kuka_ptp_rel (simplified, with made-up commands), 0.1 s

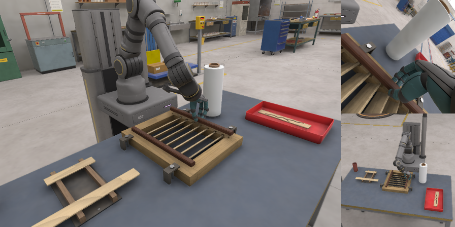R joints -2 22 -12 113 48 62 -128, 417 51 59, 0 0 -100, 1 100 0, 12, tips 12 25 104, 20 49 105, 5 50 105. Torso joints 449. Base. Camera 859 -496 420, -66 61 -44, 69 72 -3

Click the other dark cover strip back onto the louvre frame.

PTP_REL {A1 0.07, A2 0.44, A3 0.12, A4 -0.04, A5 0.23, A6 -0.28, A7 -0.32}
GRIP(0.0)
